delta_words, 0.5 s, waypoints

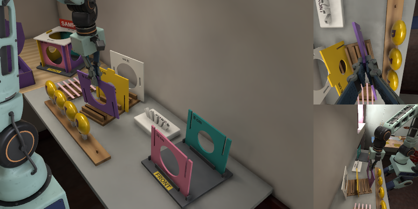R -205 517 875, 4 100 7, -59 8 -80, 4. Base. Camera 718, 1 58 82, 100 -2 0

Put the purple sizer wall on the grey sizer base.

R right 24 up 111 near 19 ccw 4 close 4 B500500500
